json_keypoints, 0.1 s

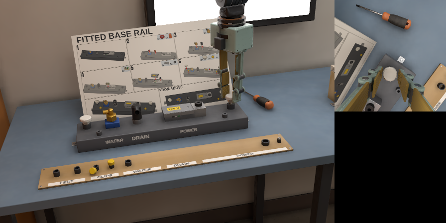R 211 -823 104, 0 0 -100, -44 90 0, 44. Base. Camera 604 395 677, -12 -89 -45, -98 17 -6
{"arm": {"points": [210.4, -823.2, 224.0, 224.9, -851.6, 104.0, 196.6, -794.2, 104.1]}, "base": [0.0, 0.0, 0.000]}

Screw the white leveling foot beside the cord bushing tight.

{"arm": {"points": [210.6, -823.5, 224.3, 221.8, -845.2, 104.3, 200.2, -801.2, 104.4]}, "base": [-0.1, 0.0, 0.000]}
